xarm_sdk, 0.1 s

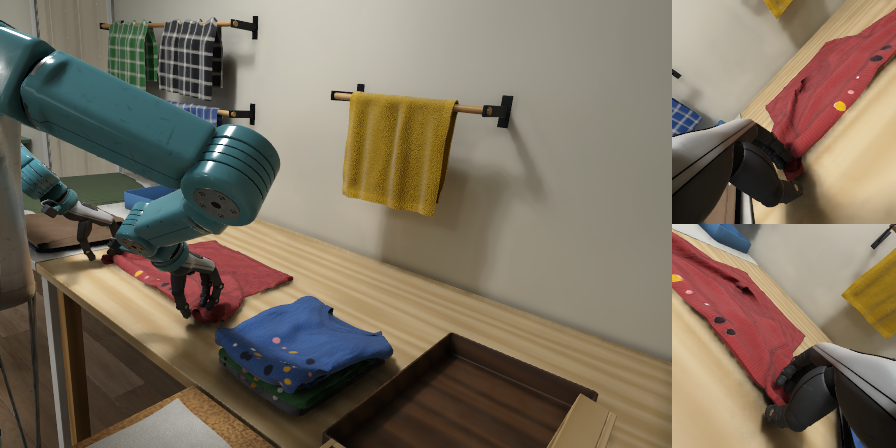R 378 -194 31, 7 1 -100, 99 10 7, 29, tips 15 25 124, 21 69 125, 4 69 125. L 378 188 29, 7 -1 -100, -99 14 -7, 29, tips 15 -25 125, 21 -69 125, 4 -69 125. Base. Camera -112 -892 462, 76 58 -28, 62 -78 8
right.set_servo_cartesian([377.7, -194.2, 30.6, 176.1, -0.3, 95.8])
right.set_gripper_position(258)
right.move_thumb(15.0, 24.7, 124.4)
right.move_index(21.5, 68.7, 125.1)
right.move_middle(3.7, 68.9, 125.0)
left.set_servo_cartesian([378.0, 188.0, 28.6, -176.0, 0.1, -98.1])
left.set_gripper_position(254)
left.move_thumb(15.0, -25.0, 124.5)
left.move_index(20.9, -68.7, 125.3)
left.move_middle(4.3, -68.7, 125.3)
base.move(0.0, 0.0, 0.0)

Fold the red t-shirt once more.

right.set_servo_cartesian([378.0, -195.1, 39.6, 176.5, -0.1, 95.8])
right.set_gripper_position(301)
right.move_thumb(15.0, 22.3, 124.4)
right.move_index(21.4, 71.2, 125.1)
right.move_middle(3.7, 71.4, 125.0)
left.set_servo_cartesian([377.9, 187.9, 37.6, -176.5, -0.2, -98.1])
left.set_gripper_position(297)
left.move_thumb(15.0, -23.0, 124.5)
left.move_index(20.9, -70.7, 125.3)
left.move_middle(4.3, -70.6, 125.3)
base.move(-0.1, 0.1, 0.0)
